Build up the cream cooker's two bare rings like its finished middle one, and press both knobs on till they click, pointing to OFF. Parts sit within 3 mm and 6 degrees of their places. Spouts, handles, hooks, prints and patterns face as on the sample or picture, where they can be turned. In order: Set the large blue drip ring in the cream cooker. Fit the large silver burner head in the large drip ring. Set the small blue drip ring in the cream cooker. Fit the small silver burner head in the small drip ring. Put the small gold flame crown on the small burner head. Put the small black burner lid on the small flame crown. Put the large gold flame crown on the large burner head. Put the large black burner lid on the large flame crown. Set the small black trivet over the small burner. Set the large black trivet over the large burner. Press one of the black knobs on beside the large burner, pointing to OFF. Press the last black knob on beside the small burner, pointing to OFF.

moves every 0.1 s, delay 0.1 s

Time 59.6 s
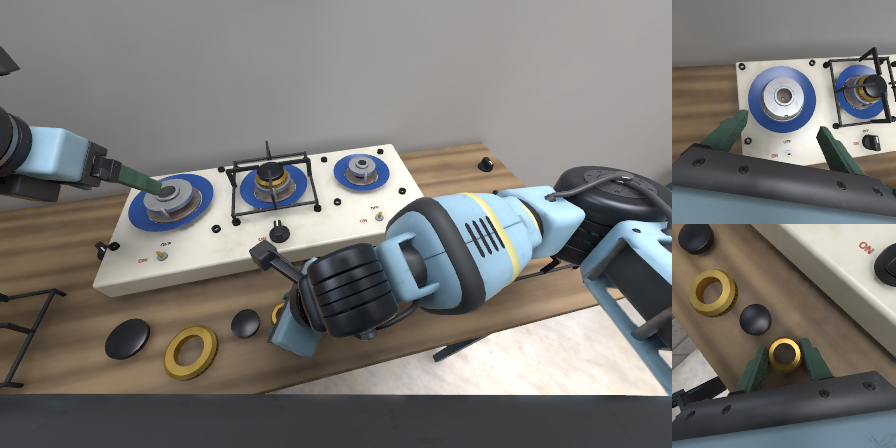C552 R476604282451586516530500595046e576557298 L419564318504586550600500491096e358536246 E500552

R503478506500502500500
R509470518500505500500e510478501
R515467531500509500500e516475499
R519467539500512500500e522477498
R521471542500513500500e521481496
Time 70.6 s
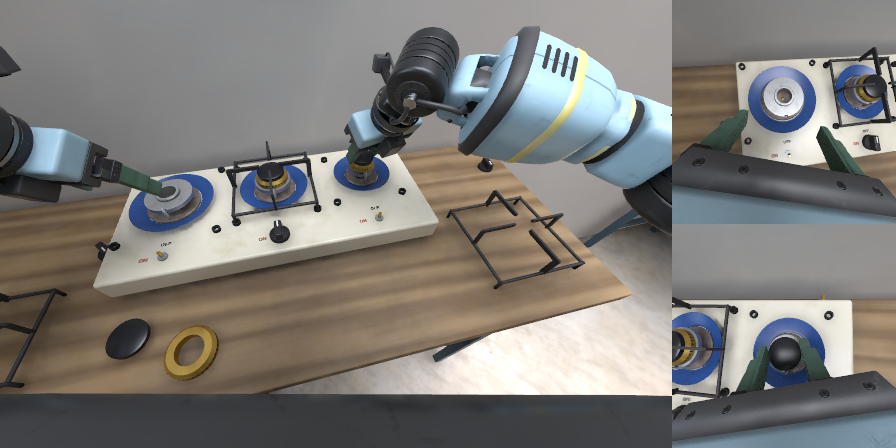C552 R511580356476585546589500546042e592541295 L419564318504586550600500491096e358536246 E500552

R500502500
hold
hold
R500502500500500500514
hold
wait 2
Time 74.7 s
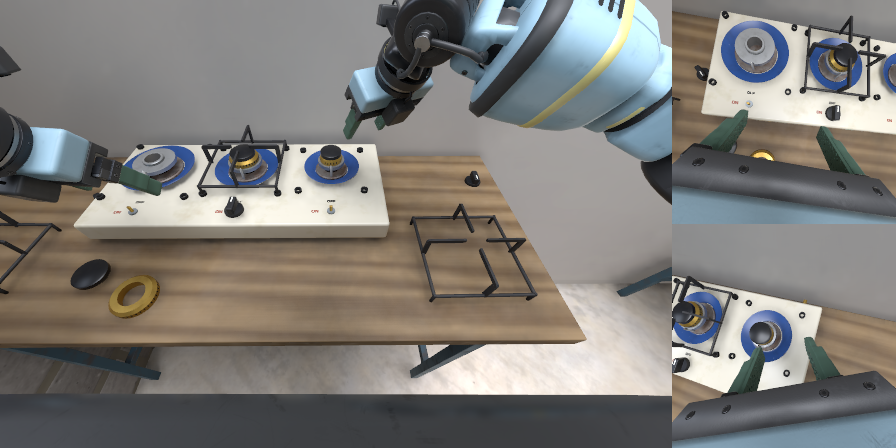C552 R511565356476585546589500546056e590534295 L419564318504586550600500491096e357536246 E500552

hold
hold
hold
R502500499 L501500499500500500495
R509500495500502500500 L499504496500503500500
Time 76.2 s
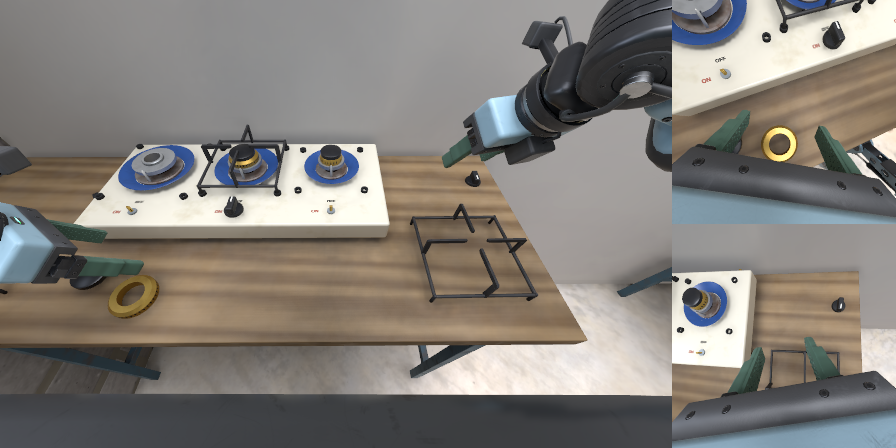C552 R553564332488586550597500524056e624535272 L415583300527587541583500444091e352540219 E500552

R547500473499508500500 L496518484499513500500
R544500476499508500500 L497516489500509500500
R538500479499507500500 L498513493500506500500
R527500484499505499500 L499507496
R518500490499503499500
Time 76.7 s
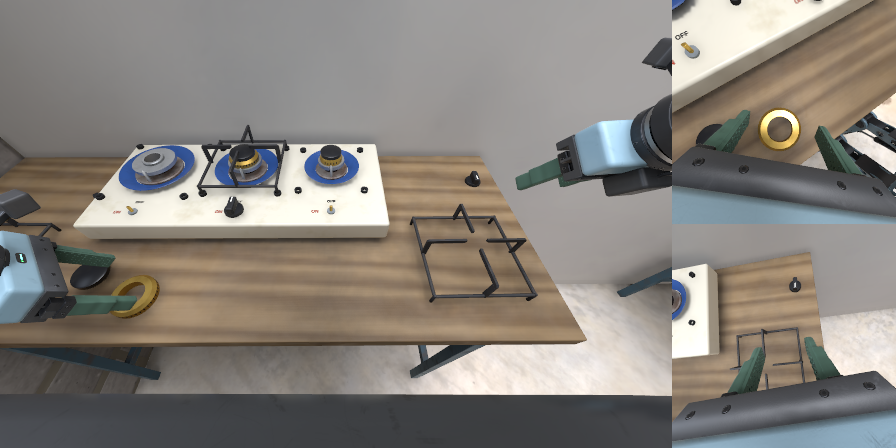C552 R576564319495586550600501510056e639536250 L413591293534587535571500430091e353539210 E500552

R509500495 L500501500
hold
L500500500
hold
hold
L499508500
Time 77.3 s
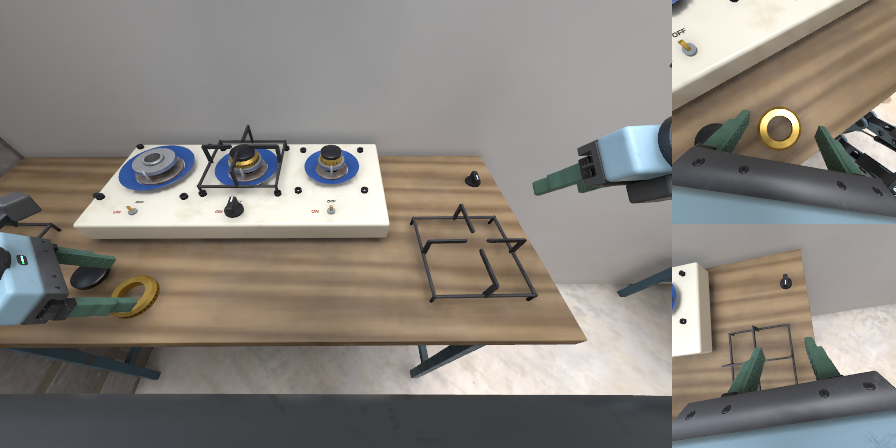C552 R579564317496587550600500508056e641537244 L413592293534587535571500430091e353539210 E500552

L499516500
L499519500
L500518500
L500515500
L500511500
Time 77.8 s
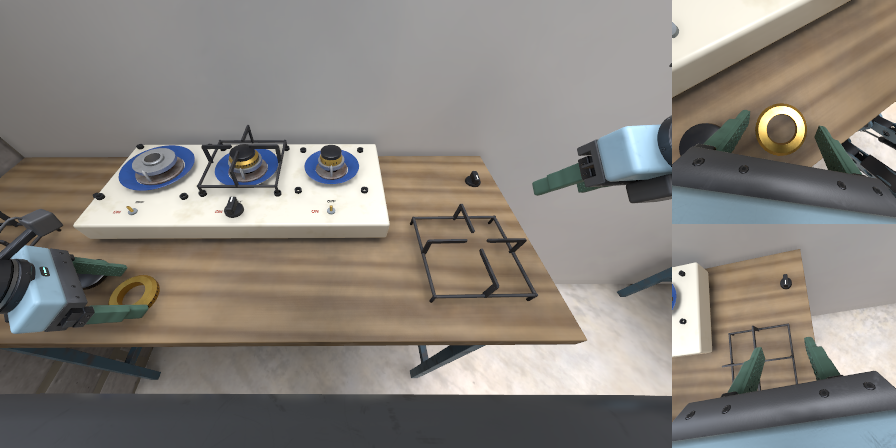C552 R579564317496587550600500508056e641537245 L413600293534587535571500430091e353539210 E500552

L499506499
hold
L500500500
hold
L500500500500501500469
L500500500
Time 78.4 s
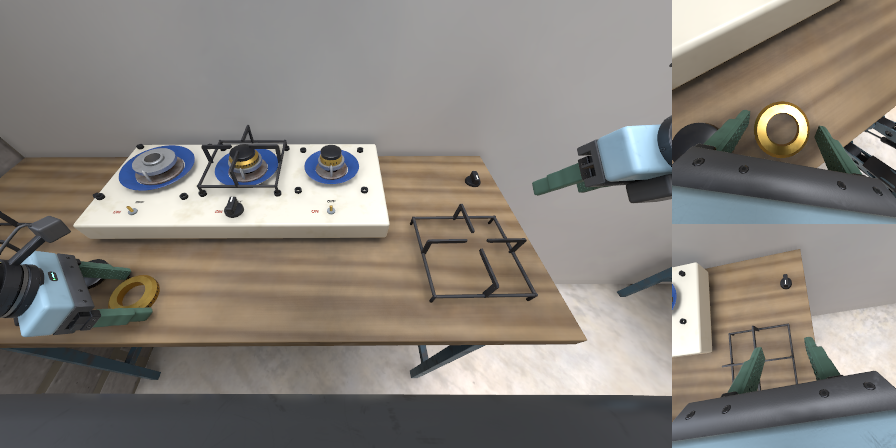C552 R579564317496587550600500508056e641537245 L412602293534587535571500430091e353539211 E500552

hold
hold
hold
hold
L500492502500499500500
L499482505500498501500
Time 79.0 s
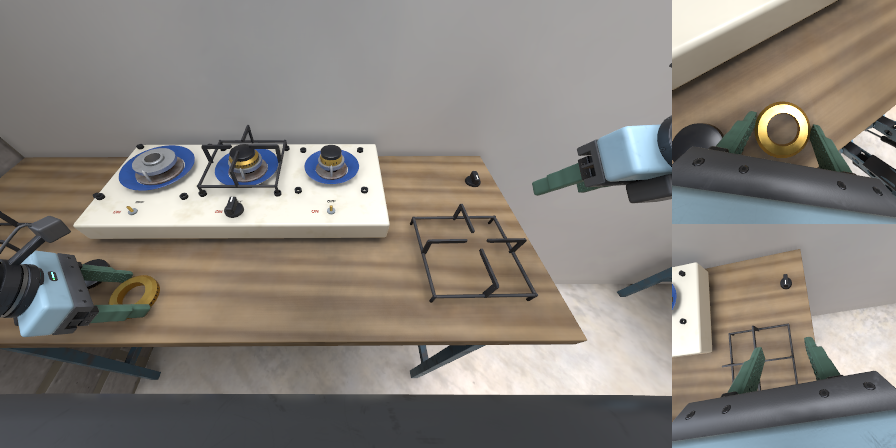C552 R579564317496587550600500508056e641537245 L412601293534587534571500430074e353539211 E500552

L498472516500495501500
L496467526500492500500
L495467534500489500500
L494469539501487500500
L494473543501486500500
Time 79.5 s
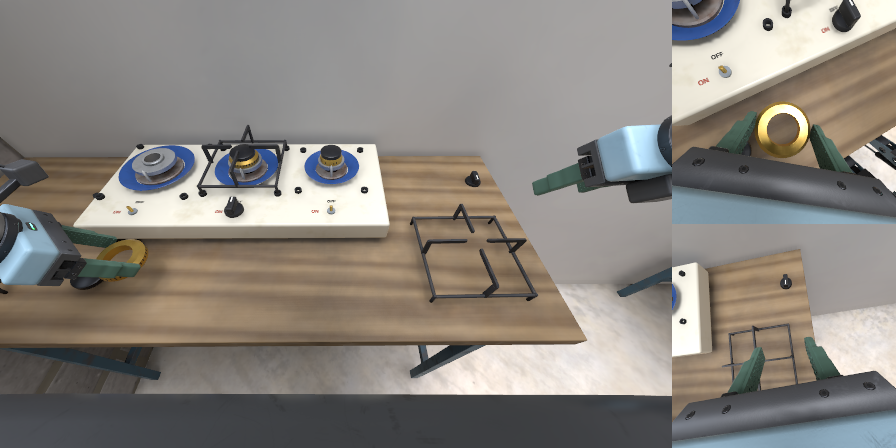C552 R579564317496587550600500508056e641537245 L410587305529588538580500440074e352540218 E500552

L493477545500485500500
L492481547500484500500e506499541
L492486547501484500500e508496538
L492488548501484501500
L492491549501484501500
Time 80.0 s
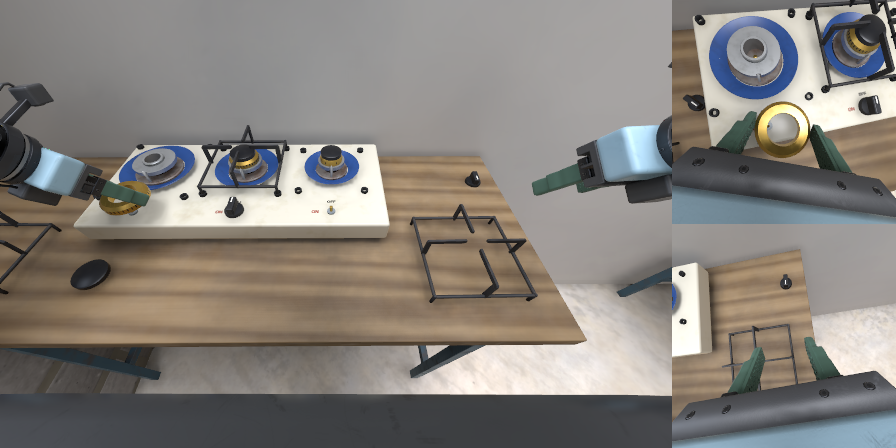C552 R579564317496587550600500508056e641537245 L406576330517588545594500465074e355540240 E500552

L492494549501483500500
L492498548501483500500
L493501542501486501500
L494503535501488501500
L496506524500492500500e511498517
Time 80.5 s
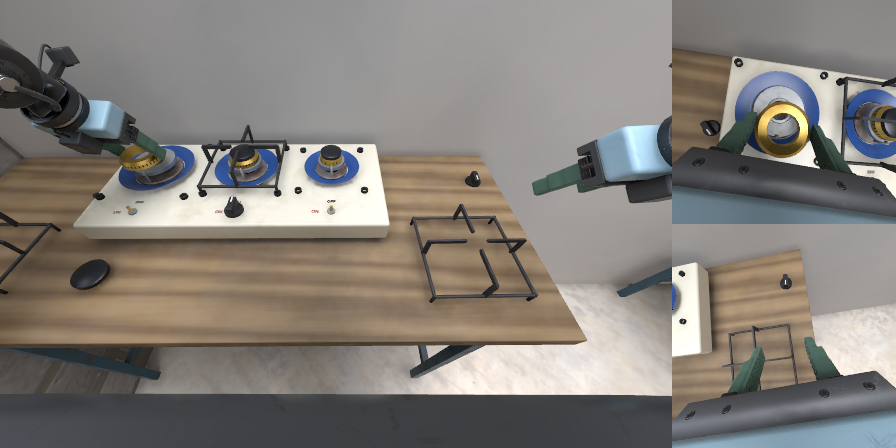C552 R579564317496587550600500508056e641537244 L402574355503588548600500494074e364540260 E500552

L497508514500495500500
L498505506
hold
hold
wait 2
L499503499
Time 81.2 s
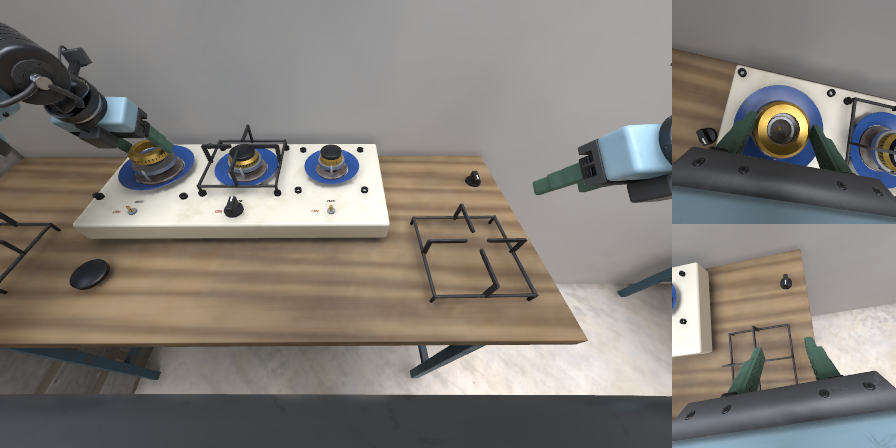C552 R579564316496587550600500508056e641537245 L401577361500588548600500500074e368539266 E500552

L498507498
L499509498
L500507499
L500504500
L500501500
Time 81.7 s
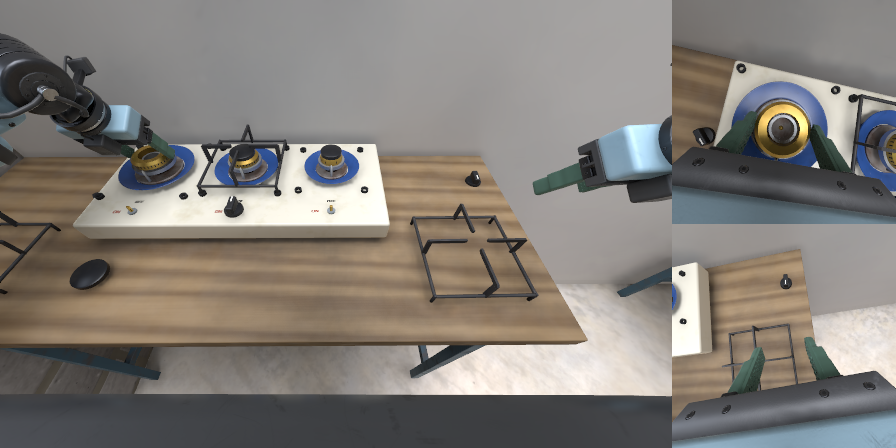C552 R579564316496587550600500508056e641537245 L401580360500588548600500500074e367541265 E500552

hold
hold
L500501500500500500512
hold
hold
hold
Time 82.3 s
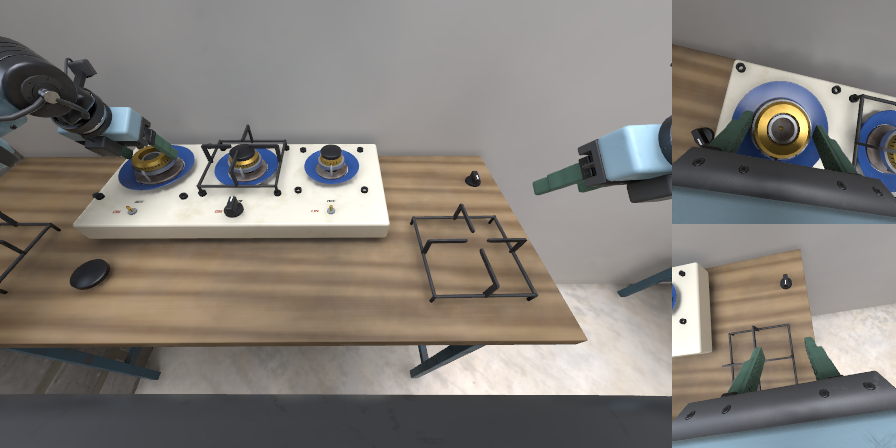C552 R579564316496587550600500508056e641537245 L401581360500587549600500500086e367541265 E500552

hold
hold
L499491499
L499482496
L497481487500498500500
L494486477500496501500
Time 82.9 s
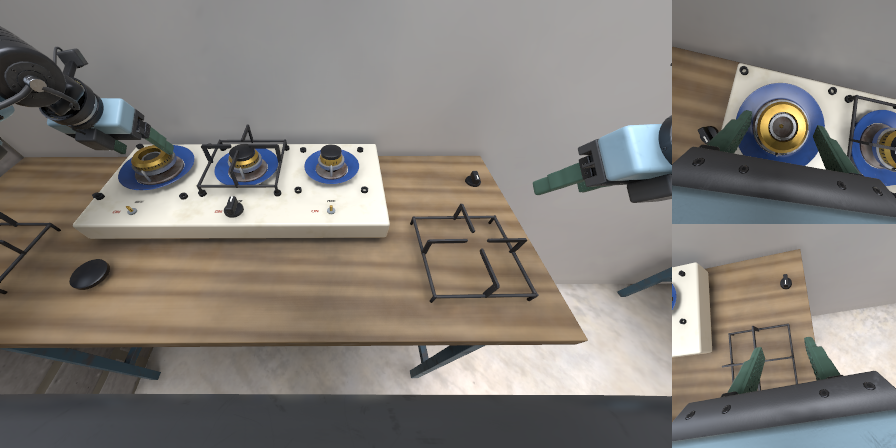C552 R579564316496587550600500508056e641537244 L400575357499587548600500502086e366539263 E500552

L491494465501495500500
L489503456501495500500
L487509451500494500500
L488511451500493500500
L488514452500494500500
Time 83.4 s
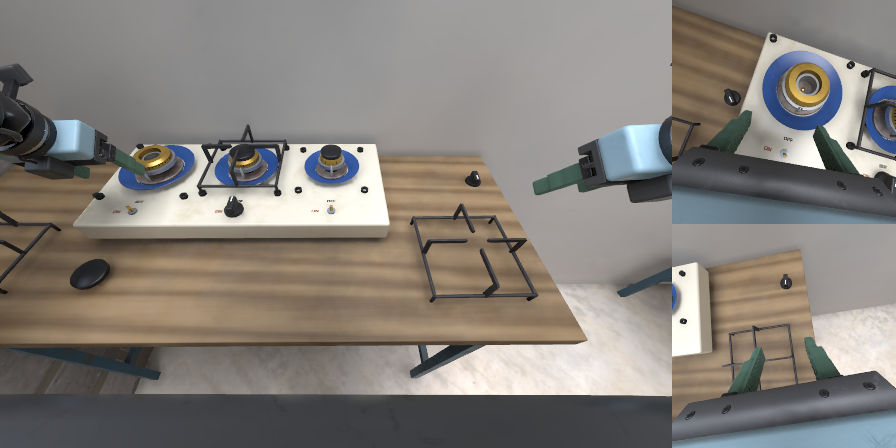C552 R579564317496587550600500508056e641537245 L395575337494587549599500511086e358540249 E500552

L488515452500494500500
L488518453500494500500
L489520455500494500500
L491521460500495500500
L493519468500496500500
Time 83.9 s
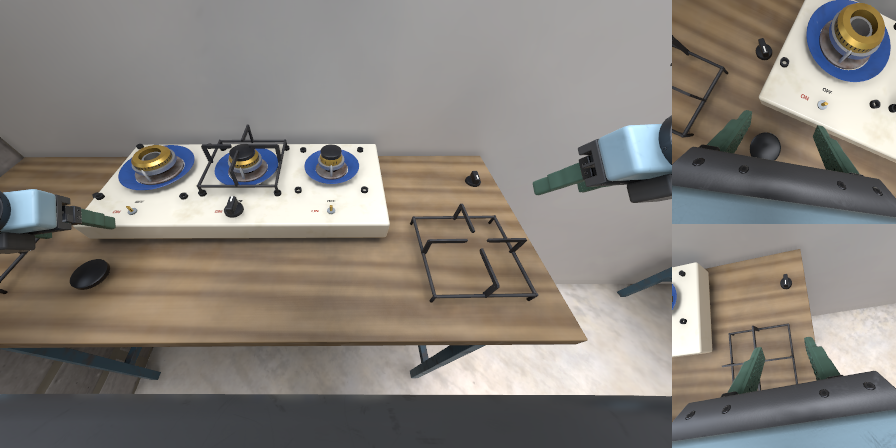C552 R579564317496587550600500508056e641537245 L389585312488586549597501522086e353540224 E500552

L494516478500497500500
L496511487
L499507494
L500502498
L500500500
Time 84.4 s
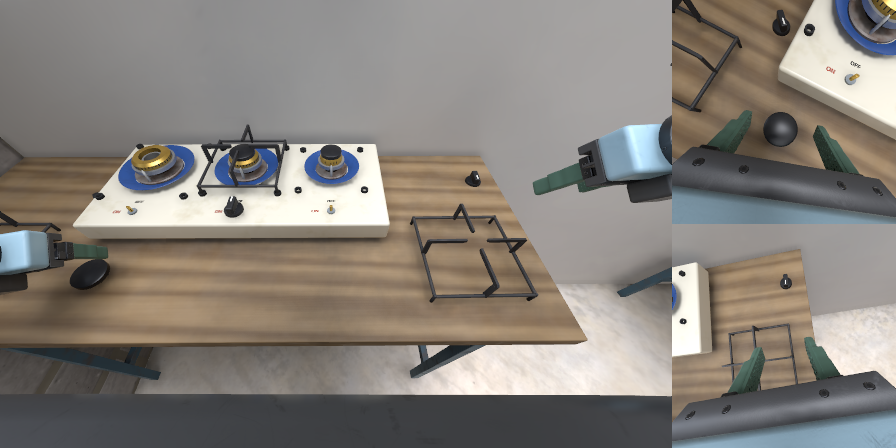C552 R579564316496587550600500508056e641537245 L387591303486586549597501526086e353539212 E500552

hold
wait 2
L500507500499499499489
L500515500
L500518500
L500517499
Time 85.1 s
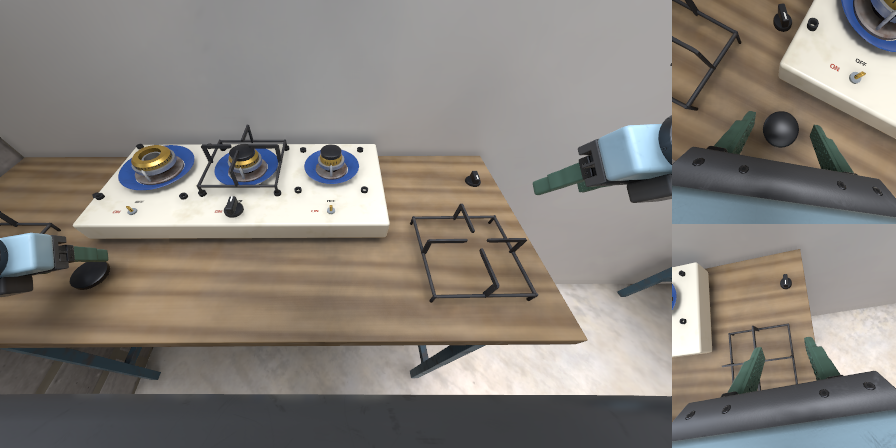C552 R579564316496587550600500508056e641537245 L387595303487587548596500527075e352539213 E500552

L501514499
L500511499
L500506500
hold
hold
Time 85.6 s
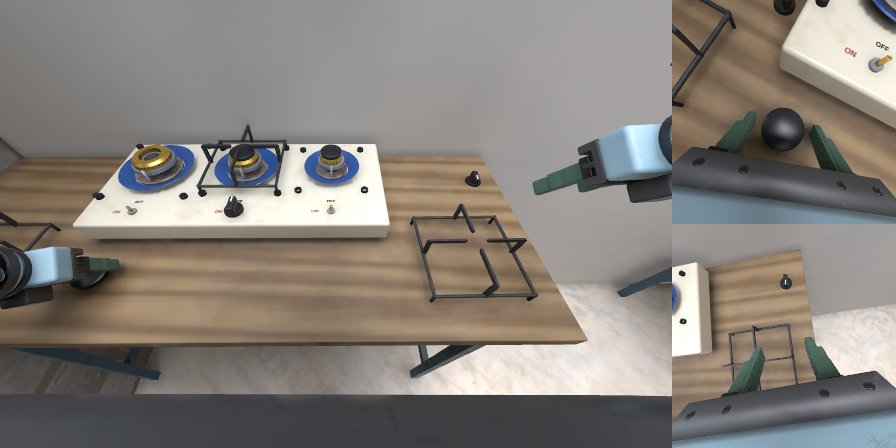C552 R579564316496587550600500508056e641537245 L387601303487587548596500527075e352539214 E500552

hold
L500500500500500500469
hold
hold
hold
hold
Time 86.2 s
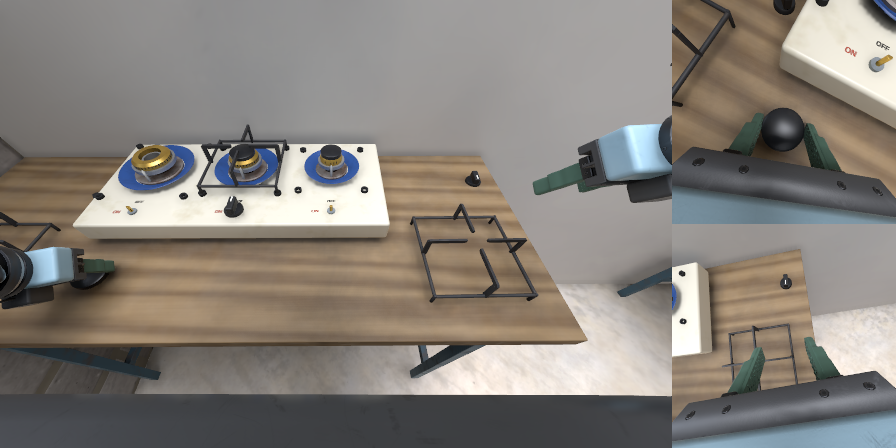C552 R579564316496587550600500508056e641537245 L387601303487587548596500527056e352539214 E500552

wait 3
L500490502
L501479504500501500500e499502500
L503469512500502500500e499502507
L505463522500503500500e500502519
L507463532500504500500
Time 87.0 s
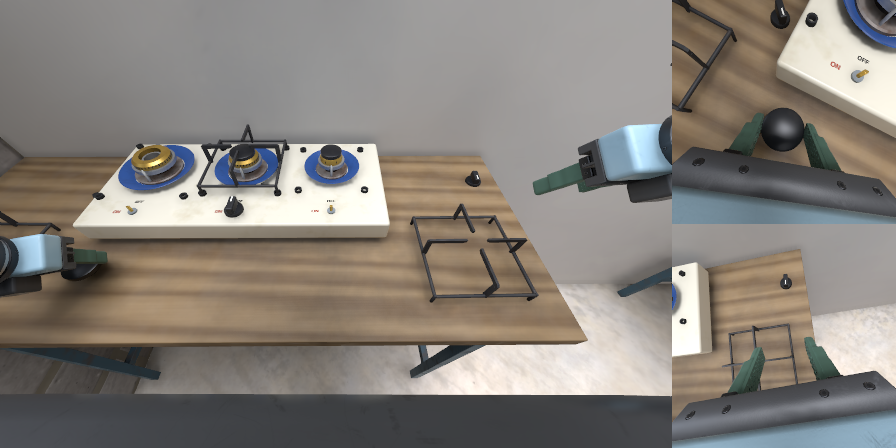C552 R579564317496587550600500508056e641537245 L388591307488587548597500525056e352540218 E500552

L509468538500505500500
L511474544501505500500
L511479547501506500500
L512482548500506500500e510496545
L512484548500506501500e513493544
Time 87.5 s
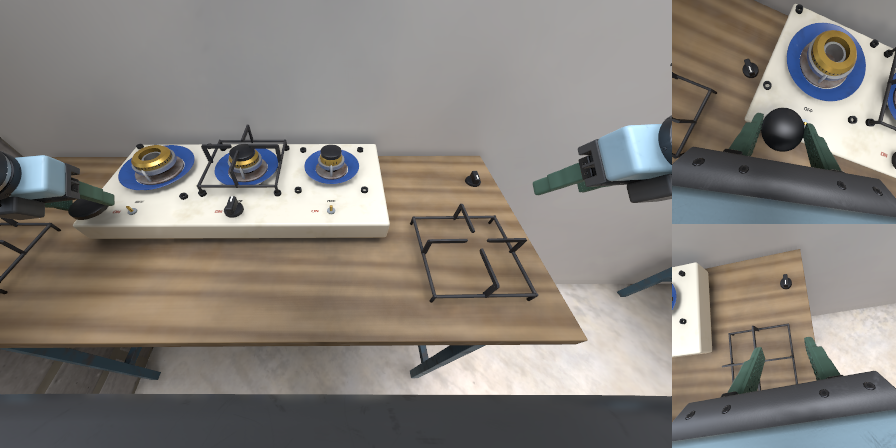C552 R579564316496587550600500508056e641537245 L392577326493587549599499516056e354540236 E500552

L512487549501506501500
L512491548501506500500
L511496544501506500500
L509501537500505500500
L506505526500503500500
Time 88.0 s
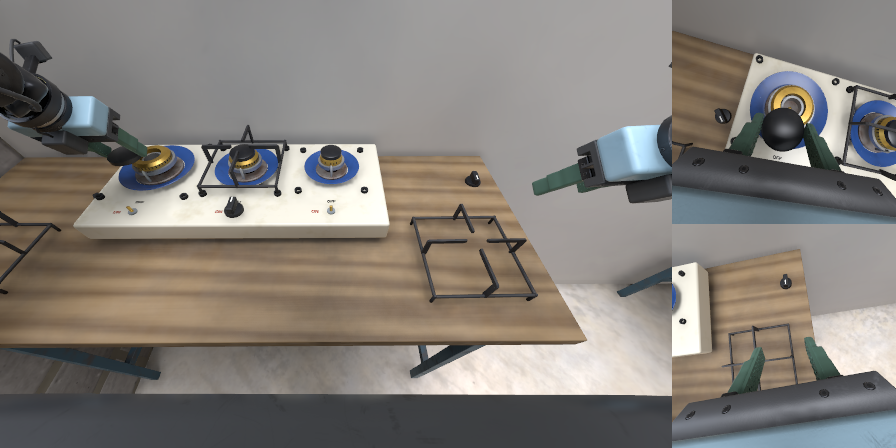C552 R579564317496587550600500508056e641537245 L399572354498587550600500503056e365538262 E500552

L503507516501502500500
L501505507
hold
hold
hold
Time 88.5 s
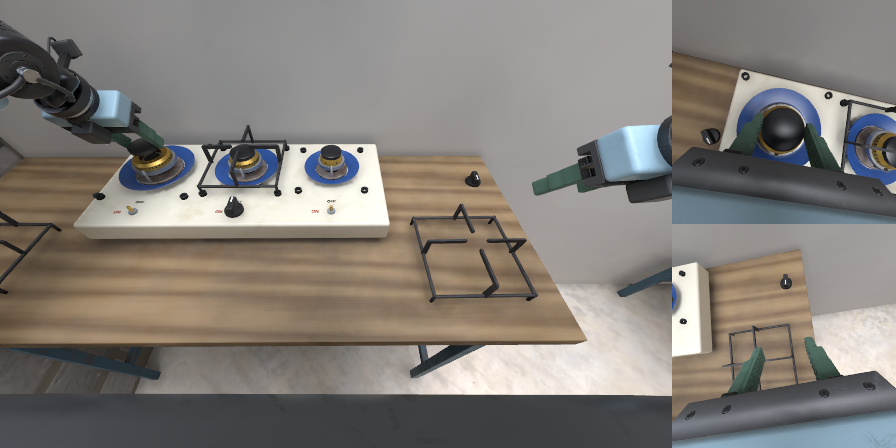C552 R579564317496587550600500508056e641537245 L400574360500586550600500501056e367539265 E500552

hold
L500504500
L500508499
L500509499
L500507499
L500503500
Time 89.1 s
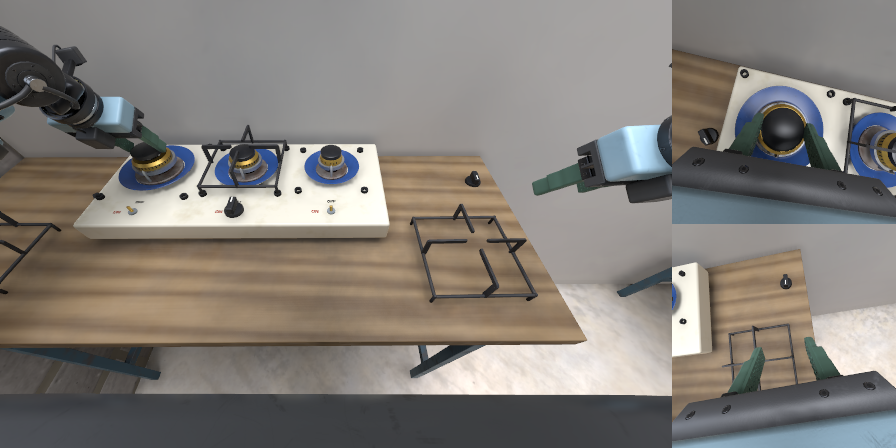C552 R579564317496587550600500508056e641537245 L401577360500586550600500501056e367541265 E500552

hold
hold
L500500500500500500514
hold
hold
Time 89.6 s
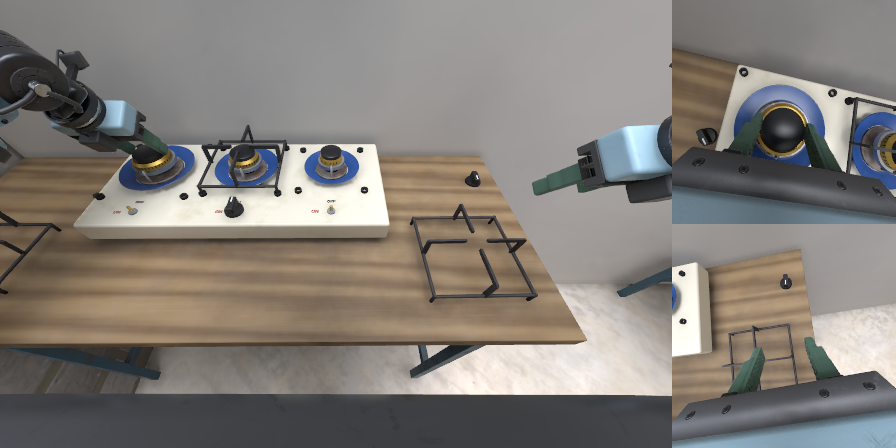C552 R579564317496587550600500508056e641537245 L400577360500586550600500501065e367541265 E500552

hold
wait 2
L499491499
L496483496
L487483489
L478489481
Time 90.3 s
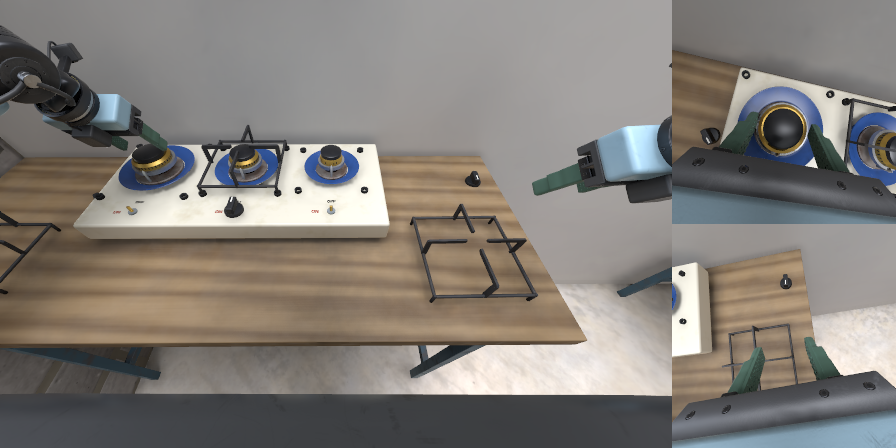C552 R579564317496587550600500508056e641537244 L400574359500586550600500501070e367540264 E500552

L469494474501501500500
L464499469
L462503467501500500500
L462505467
L462507466
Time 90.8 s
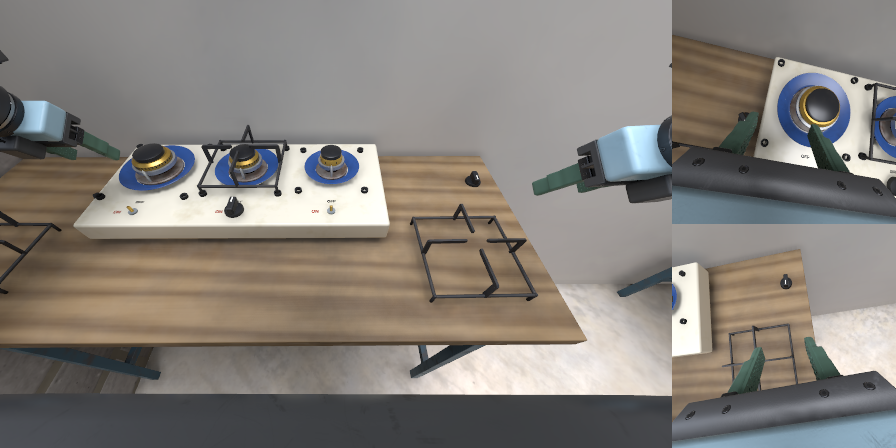C552 R579564317496587550600500508056e641537245 L381571343500585552600500500070e356540242 E500552

L462507467501501500500
L462507467
L461507467
L462507467
L462507467501500500500e499500461
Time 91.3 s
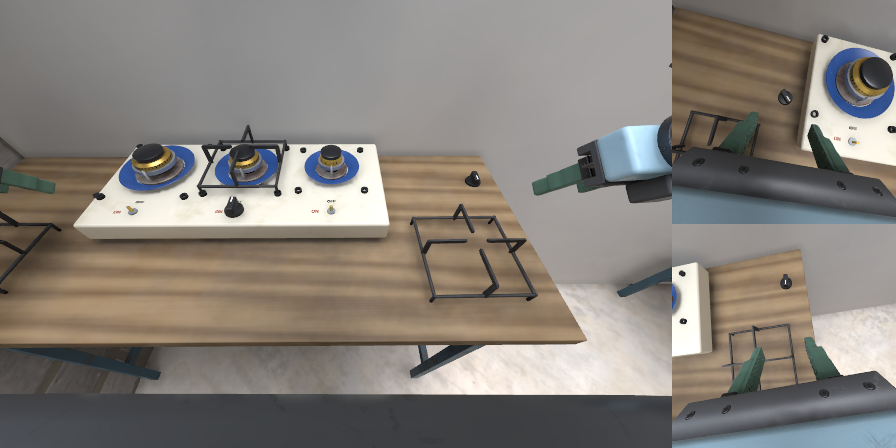C552 R579564317496587550600500508056e641537245 L362575327500585553600500500070e353540223 E500552

L462508467e501502463
L462507467e503502467
L466507471501500500500
L472508476
L480508483
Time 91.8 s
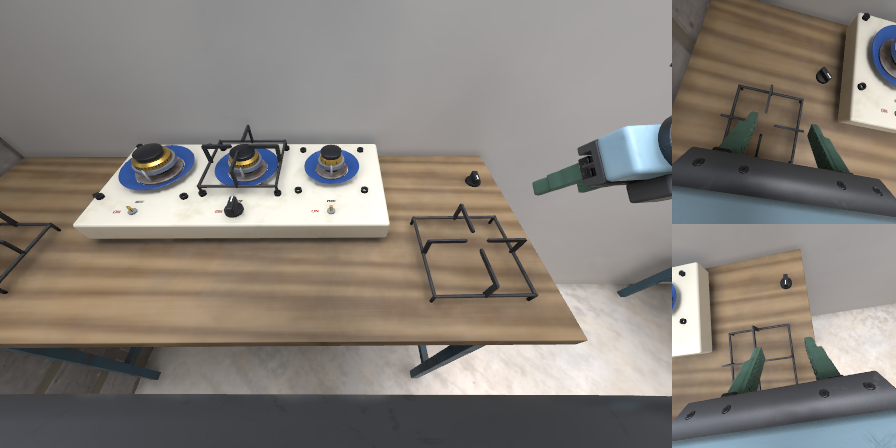C552 R579564316496587550600500508056e641537245 L342579309500584555600500500070e354539204 E500552

L488508489
L495505495
hold
hold
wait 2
L500505500500500499460
